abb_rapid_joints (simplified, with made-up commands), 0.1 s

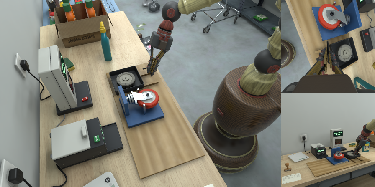R joints 21 -2 28 88 23 49 -108, 630 -140 103, 39 16 -91, 90 -28 34, 5. Torso joints 48. Camera 890 508 754, -19 -61 -77, -94 33 -3
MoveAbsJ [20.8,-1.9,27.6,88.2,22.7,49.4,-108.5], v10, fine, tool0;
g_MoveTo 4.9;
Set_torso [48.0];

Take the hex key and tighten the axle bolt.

MoveAbsJ [21.3,4.6,23.4,81.5,26.4,61.6,-96.5], v300, fine, tool0;
g_MoveTo 0.0;
